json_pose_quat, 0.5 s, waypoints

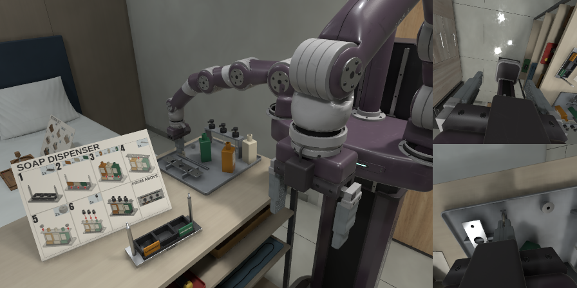R 94 -737 42, 0 0 -100, -100 -5 0, 3. L 467 122 384, 0 0 -100, 0 -100 0, 94. Base. Camera 795 290 692, -60 -66 -45, -73 69 -4
{"right": {"position": [0.094, -0.737, 0.042], "rotation": [0.000, -0.726, 0.688, 0.001], "gripper": 0.003}, "left": {"position": [0.467, 0.122, 0.384], "rotation": [0.001, -1.000, 0.000, 0.001], "gripper": 0.094}, "base": [0.000, 0.000, 0.000]}

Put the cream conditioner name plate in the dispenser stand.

{"right": {"position": [0.116, -0.713, 0.093], "rotation": [-0.001, -0.756, 0.655, 0.002], "gripper": 0.000}, "left": {"rotation": [0.000, -1.000, 0.000, 0.001]}}
